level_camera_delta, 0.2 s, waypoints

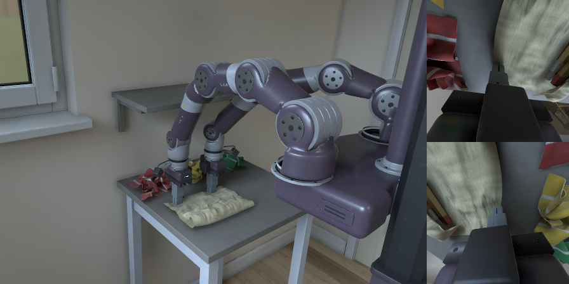R 22 614 1157, 0 100 0, -62 0 78, 1. L -92 614 1068, 0 100 0, 62 0 -78, 2. Base. Camera 1407, 2 35 94, 100 -5 0

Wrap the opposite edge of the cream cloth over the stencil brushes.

R502503497500500500504 L502503497499500499504 B500500500
